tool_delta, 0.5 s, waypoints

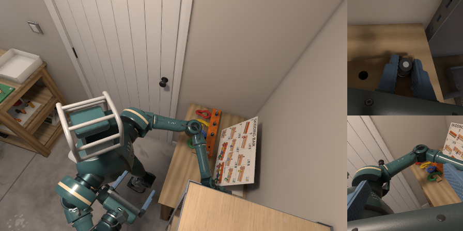R -74 718 183, 46 20 86, 85 18 -50, 110. L 376 1149 175, 61 67 -43, -58 0 -81, 21. Base. Camera 2063, 6 83 56, 100 -7 0

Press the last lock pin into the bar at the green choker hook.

R500500500 L533499471500500500479 B500500500
